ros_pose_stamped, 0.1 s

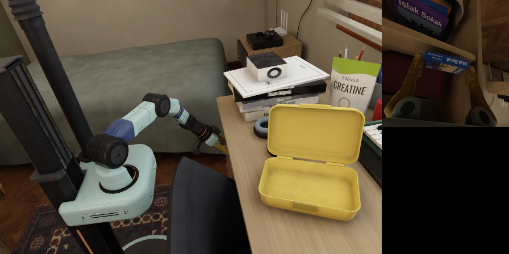R 406 319 44, 63 12 -76, -18 98 0, 88. Camera 337 -587 774, -6 83 -55, 99 -3 -15
pose: {position: {x: 0.4058, y: 0.3193, z: 0.0437}, orientation: {x: -0.085, y: 0.935, z: 0.031, w: 0.342}}
gripper: {position: 0.0877}

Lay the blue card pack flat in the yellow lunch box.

pose: {position: {x: 0.3724, y: 0.2913, z: 0.0683}, orientation: {x: -0.067, y: 0.946, z: 0.003, w: 0.316}}
gripper: {position: 0.0780}
